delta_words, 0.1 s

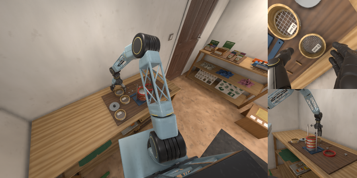R -179 793 712, 1 100 -1, -95 1 30, 126, tips 0 -76 176, 30 73 178, 0 74 178, -30 73 178. Head -17 48. Camera 884, 0 74 67, 100 0 0

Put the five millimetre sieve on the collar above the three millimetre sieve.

R right 1 down 10 tipaway 0 open 1t500500500i500500500m500501500r500501500
